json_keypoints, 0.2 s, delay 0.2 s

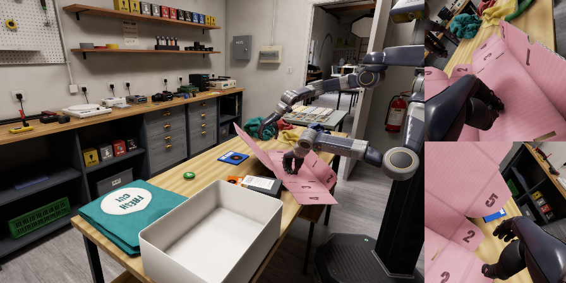R 568 -181 909, -8 0 -100, 99 10 -8, 62, tips 15 9 125, 21 85 126, 4 87 126, -12 86 122, -27 84 111. L 468 53 816, 2 -1 -100, -16 99 -1, 0, tips 12 -45 119, 23 -45 124, 2 -47 124, -12 -51 122, -27 -53 110. Base. Camera 747 1115 1336, 10 -94 -33, -99 -10 -1
{"right": {"points": [577.1, -180.7, 1029.1, 527.2, -184.8, 912.6, 608.5, -177.0, 906.3], "thumb": [15.0, 8.8, 124.8], "index": [20.6, 85.1, 125.7], "middle": [3.8, 86.6, 125.5], "ring": [-12.4, 86.1, 121.6], "little": [-26.8, 83.6, 110.7]}, "left": {"points": [465.6, 53.7, 935.7, 466.4, 62.6, 815.7, 469.6, 42.9, 815.9], "thumb": [12.3, -44.5, 118.6], "index": [23.0, -44.5, 123.7], "middle": [2.3, -47.5, 123.7], "ring": [-12.3, -50.8, 121.7], "little": [-27.1, -53.2, 109.6]}, "base": [0.0, 0.0, 0.000]}

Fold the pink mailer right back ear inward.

{"right": {"points": [596.6, -175.1, 960.7, 551.1, -179.3, 844.5, 619.6, -172.3, 838.0], "thumb": [15.5, 14.4, 124.4], "index": [20.6, 81.4, 125.3], "middle": [3.8, 83.4, 125.0], "ring": [-12.4, 84.7, 121.6], "little": [-27.6, 87.5, 109.1]}, "left": {"points": [464.4, 53.4, 923.3, 463.0, 63.6, 803.3, 466.1, 43.4, 803.3], "thumb": [9.7, -41.0, 119.9], "index": [26.4, -52.5, 126.3], "middle": [-0.6, -54.6, 128.5], "ring": [-12.3, -51.0, 121.7], "little": [-27.0, -53.2, 109.5]}, "base": [0.1, 0.1, 0.000]}
